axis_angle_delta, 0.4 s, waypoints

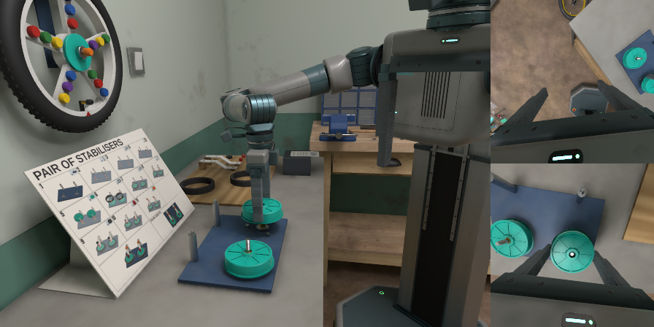R 548 -142 76, 0 0 -100, -70 -72 0, 103. L 563 300 304, 0 0 -100, 26 -97 0, 128. Base. Camera 978 519 442, -48 -83 -29, -86 51 -4

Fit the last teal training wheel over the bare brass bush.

right position: -0.1 0.0 -0.4; rotation: 0.88 -0.42 0.20 0.3; gripper: 9.3
left position: 0.0 0.1 0.0; rotation: 0.99 -0.12 0.01 0.1
base: 0.0 0.0 0.0
